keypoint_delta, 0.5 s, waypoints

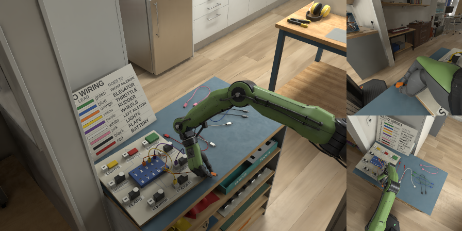R 105 1036 828, 59 80 -12, -23 2 -97, 1, tips 15 34 124, 16 58 126, 6 44 70, -10 40 62. Base. Camera 1941, -3 66 75, 100 4 0

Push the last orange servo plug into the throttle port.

R496483502506495492509494501t501511496i502489496m500500495r500501496 B500500500
